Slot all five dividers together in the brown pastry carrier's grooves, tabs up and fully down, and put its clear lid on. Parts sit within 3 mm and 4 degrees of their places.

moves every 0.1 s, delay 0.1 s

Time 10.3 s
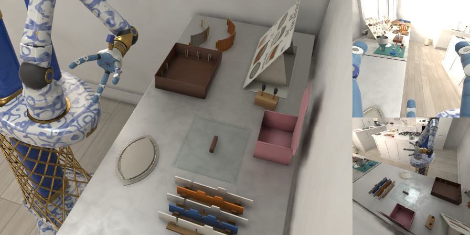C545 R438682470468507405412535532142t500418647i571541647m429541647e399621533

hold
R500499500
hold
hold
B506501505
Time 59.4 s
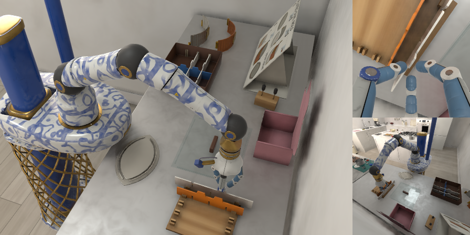C545 R540745417499600494536506593018t500483646i515508647m485509646e472650452

R500512501e506505502
R500515500
R501514500
R500509500
hold
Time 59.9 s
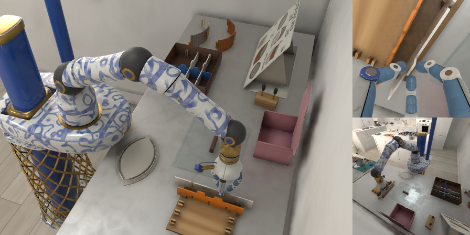C545 R540751417499600494535506593018t500483646i514508647m485509646e474652452

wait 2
Rt500502500i497498500m502499500
Rt500504500i495497500m504498500
Rt500504500
Rt500504500i495497499m504498500
Rt500504500i495497500m504498500
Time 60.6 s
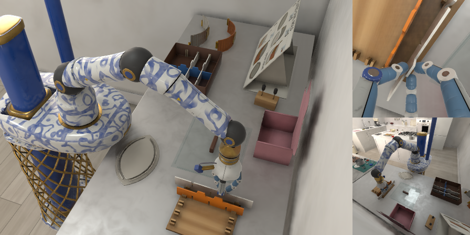C545 R540752417499600494535506593011t500486646i511506647m488507646e474652452

Rt500501500i499500500m504498500
Rt500499500m504497500
Ri501500499m504497500
Rm505497500
Rt500508497i492494495m508495495
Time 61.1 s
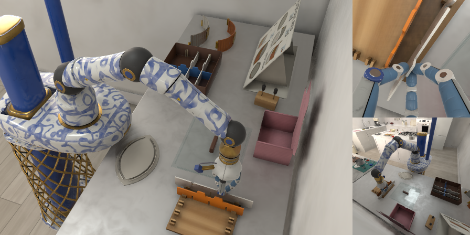C545 R540752417499600494535506593006t500486647i508506647m492505647e474652452

Rt500519490i478487484m521487483
Rt500528481i467481471m531482469
R500498500t500529479i466481468m532481466
R500489500i467481468
R500478501
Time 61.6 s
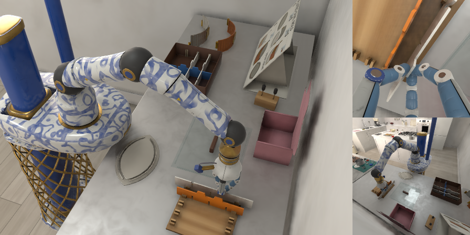C545 R540751417499600494535506593000t500490645i505504645m496504646e474652452

R500467503
R501460505500499500500
R498460516500496499500
R495465529500493497500
R491472542500490495500
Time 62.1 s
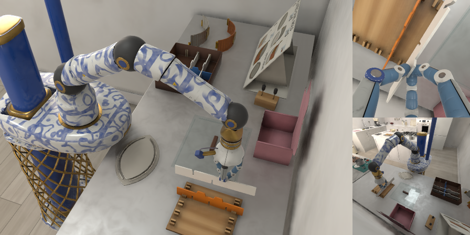C545 R540734420500600494533506594000t500490645i505504645m496504646e470643456

R488478551500487494500
R486482557500485493500
R485484559500485492500
R485486560500485493500
R485488561499484494500
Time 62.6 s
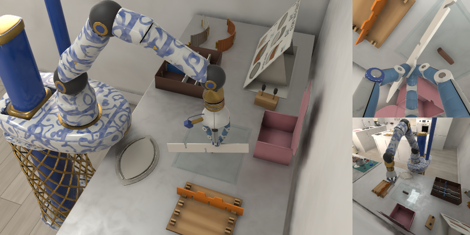C545 R534722448515599494511504599000t500490645i505504645m496504646e453624469

R485489561499484494500
R485490561499484495500
R486493560499484496500
R487495560499484497500
R488496559500484498500
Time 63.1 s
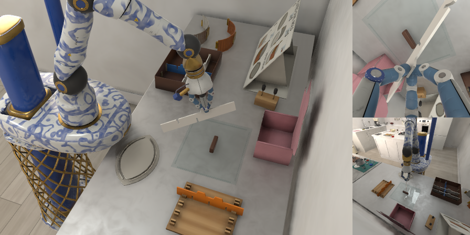C545 R526717481527596497482508598000t500490645i505504645m496504646e439615481

R488497559500484499500
R488499559500485500500
R489500559500485501500
R489502560500484502500
R490503560499484502500
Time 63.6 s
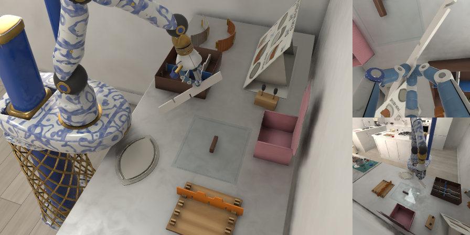C545 R519716513529596504455510589000t500490645i505504645m496504646e435613488

R490505560498484503500
R490507560497484504500
R490508561496484504500
R491509561495485505500
R491511562494485506500
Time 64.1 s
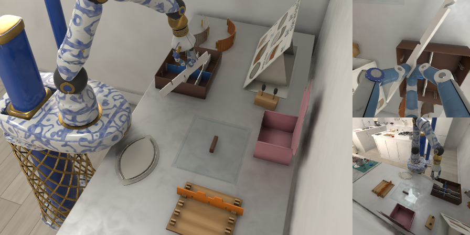C545 R513719546521598506430511570000t500490645i505504645m496504645e446618496

R491513562494484507500
R491514561495485507500
R492515559495485507500
R492516555495486507500
R492516549496488506500
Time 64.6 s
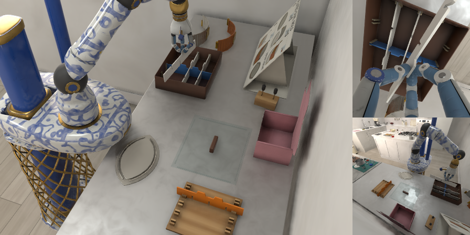C545 R508726579507600498412507547000t500490645i505504645m496504645e464634515

R494516536498491505500
R496515523499494503500
R498509511500497501500
hold
hold
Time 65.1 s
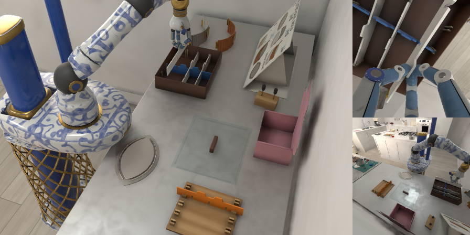C545 R504734596499600493406502533000t500490645i505504645m496504645e470649530

hold
hold
R500501501501500501500
R500502501502500502500
R500504500
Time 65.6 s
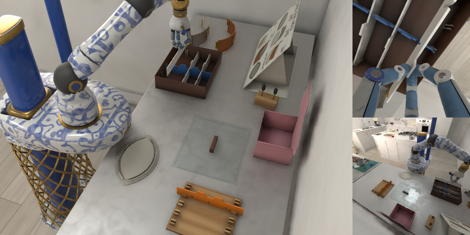C545 R504735597499600495406501533000t500490645i505504645m496504645e470649530

R499505500
R500505501
R501504502
R501503503
R500504502
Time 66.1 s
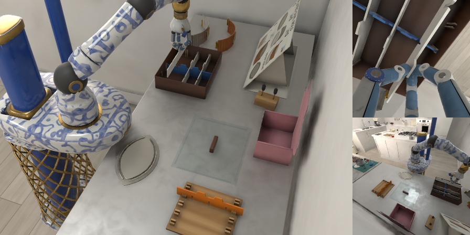C545 R504737597498600495406500533000t500490645i505504645m496504645e471650530

R500505501
R500505500
R500505499501500500500
R500506499502500499500
R500505498502500499500
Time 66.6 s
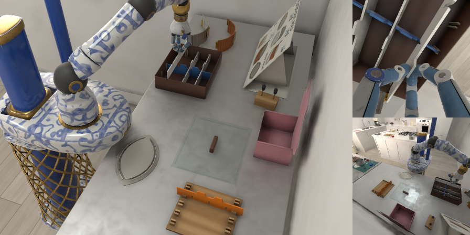C545 R504740598498600496406499533000t500490645i505504645m496504645e471651530

R499504498502500499500
R499505498
R499505499501500500500
R500505500
R500506499
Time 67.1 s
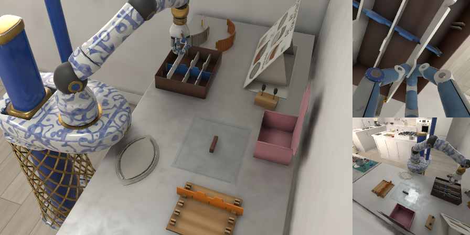C545 R504743597499600499406500533000t500490645i505504645m496504645e472650529

R500506499
R500505500
R500505500
R500505500
R500505500
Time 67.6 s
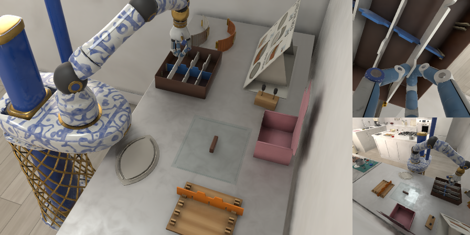C545 R504746597499600499406499533000t500490645i505504645m496504645e473652529

R499505499
R499506499
R500506500
R500506500
R500505499
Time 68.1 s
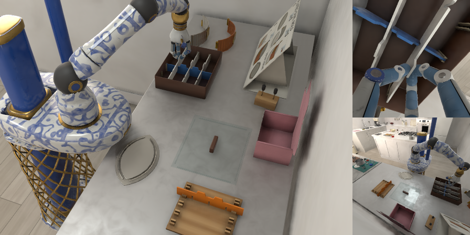C545 R504749597499600499406499533000t500490645i505504645m496504645e473653530

R500505499
R500505500
R500505500
R500505500
R500505500
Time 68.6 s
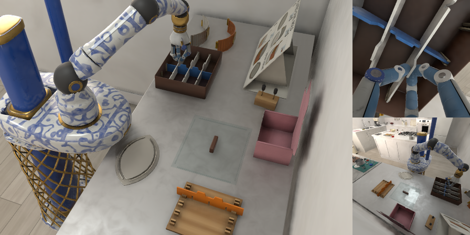C545 R504752597499600499406499533000t500490645i505504645m496504645e474655530

R500504500
hold
R500500500
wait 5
R500499500t500525483i470482472m529482471
Rt500512494i485491490m515491490
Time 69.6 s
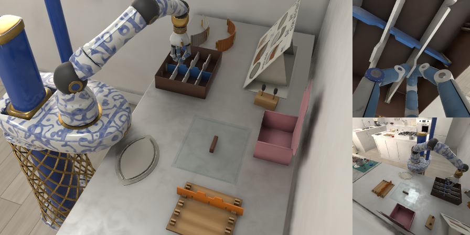C545 R504753597499600499406499533000t500490645i505504645m496504645e474655531

R500498500t500499500i499500500m501500500
R500496499i501500500m499500500
R500489499t500499499i501501499m499501499
R500480498t500499499i501501499m499501499
R500471491500502499500t500498499i502501499m498501499
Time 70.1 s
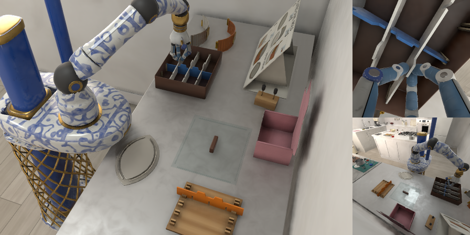C545 R504750597499600499406499533005t500487646i507505645m493505646e473654530

R501468480501505497500t500498500i502501500
R503473465503509495500i503501500m497501500
R504482452503512494500i504502501m495502501
R504489444504514494500t500499501i504501501m495502501
R504493442504514494500
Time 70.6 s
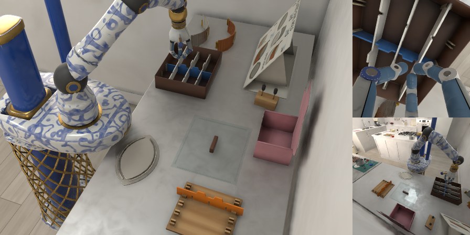C545 R506737580508600504412505546012t500485645i511507645m489507646e467638517

R504495440504514494500t500499501i502501501
R504496440504515494500m499500500
R505496440504515495500i501501501m499500500
R505497441504515496500
R505498441503515497500
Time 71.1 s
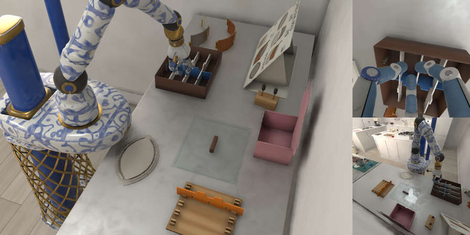C545 R509734548521597509428509569016t500484647i514508646m486508646e453622499

R505497440502514497500
R505498441502514498500
R505498441502515499500
R505499442500515499500
R505499442499515500500
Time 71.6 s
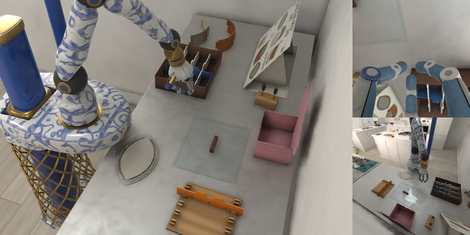C545 R513733516527596507450507586017t500484647i514508647m486508647e443616488

R505500442499515500500
R506500441499515500500
R505500442499515500500
R505501442499515501500
R505502441499515501500
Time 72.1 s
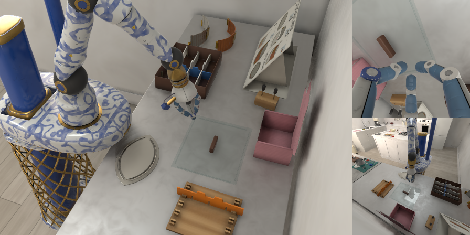C545 R516733484528596499476508597017t500484647i514508647m486508647e440616480

R506502441500515500500
R506502441500515500500
R506503441499515500500
R506503442499515500500
R506503442499515500500
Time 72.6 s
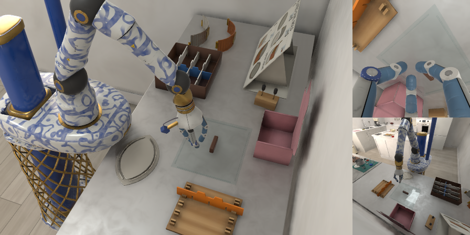C545 R519735451525596492504508600017t500484647i514508647m486508647e443619470

R505504443499515500500
R505506444499514499500
R505510449499513499500
R505513455499512499500
R504517469499508499500
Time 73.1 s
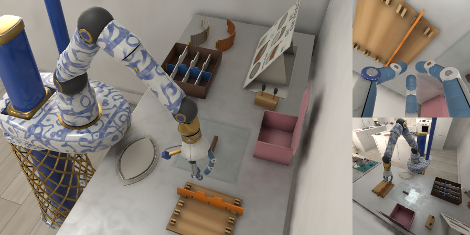C545 R522739421522596485529508595017t500484647i514508647m486508647e449626458

R502518482499505499500
R501511492
hold
hold
hold
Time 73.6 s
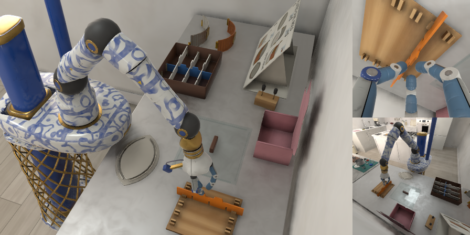C545 R523744414522596483536508593017t500484647i514508647m486508647e454631453

hold
hold
R501507500
R501514500
R501516500
R500514500
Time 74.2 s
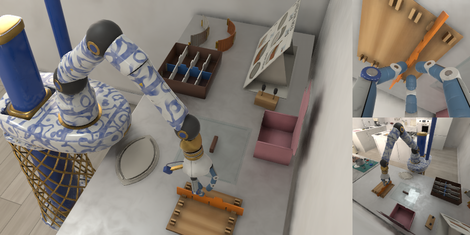C545 R523748414522596483536508593017t500484647i514508647m486508647e455633452

R499509500
hold
hold
hold
Rt500505500i496497500m504498500
hold
